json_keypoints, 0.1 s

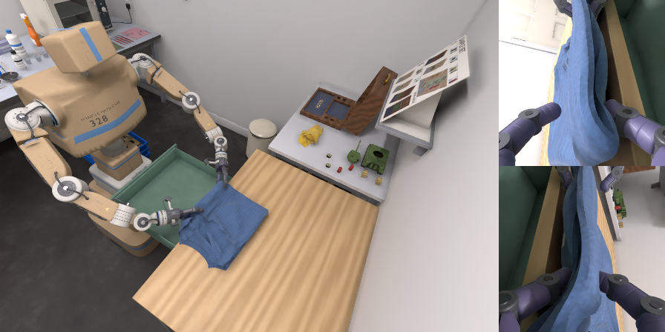R 660 -88 838, 58 78 -23, 37 0 93, 8, tips 0 -14 144, 0 10 143. L 664 65 841, 57 -79 -23, -37 0 -93, 36, tips 0 26 146, 0 -27 147. Base. Camera 1040 -517 1795, -27 61 -75, 86 50 10
{"right": {"points": [590.9, -182.6, 865.3, 654.9, -88.3, 825.2, 665.2, -88.4, 850.8], "thumb": [0.0, -14.0, 143.7], "index": [0.0, 10.2, 143.3]}, "left": {"points": [595.8, 159.7, 867.8, 653.7, 64.8, 814.5, 674.7, 65.1, 866.8], "thumb": [0.0, 26.4, 146.3], "index": [0.0, -26.6, 146.8]}, "base": [0.0, 0.0, 0.000]}

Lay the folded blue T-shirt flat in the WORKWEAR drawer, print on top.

{"right": {"points": [591.3, -182.3, 863.5, 655.2, -87.3, 826.3, 662.9, -87.4, 844.8], "thumb": [0.0, -11.9, 143.8], "index": [0.0, 8.1, 143.4]}, "left": {"points": [596.6, 160.6, 865.5, 654.7, 65.6, 815.0, 672.9, 65.4, 858.0], "thumb": [0.0, 20.4, 146.3], "index": [0.0, -21.6, 146.8]}, "base": [-0.2, 0.0, 0.000]}
